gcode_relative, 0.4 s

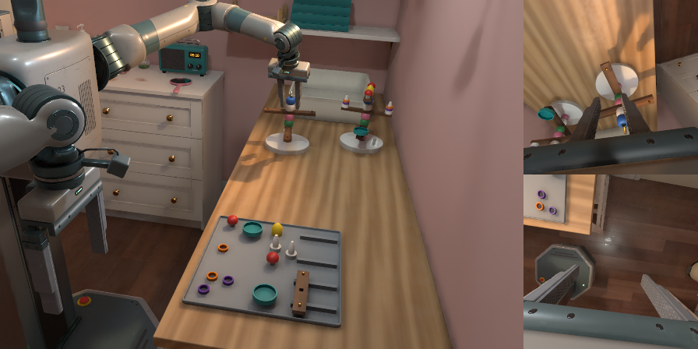R 343 -409 227, 0 0 -100, 0 -100 0, 128. L 581 564 206, 7 39 -92, -99 16 -1, 42. Base. Camera 685 -894 698, -11 88 -47, 99 16 5

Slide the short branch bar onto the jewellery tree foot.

T1 G91 G1 X0.1 Y-0.3 Z-0.2
T2 G91 G1 X11.3 Y-93.7 Z-7.4 A-2.8 B0.1 C0.7 S39.5
